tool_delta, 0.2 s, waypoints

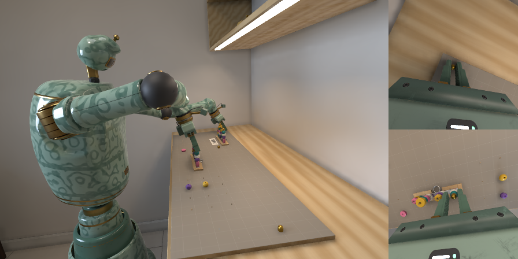R -13 286 803, 28 96 2, 10 0 -100, 22. L 180 362 1353, 48 87 15, 29 0 -96, 12. Base. Camera 391, -2 25 97, 100 8 0

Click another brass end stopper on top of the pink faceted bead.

R510500486 L507501488500500500489 B500500500
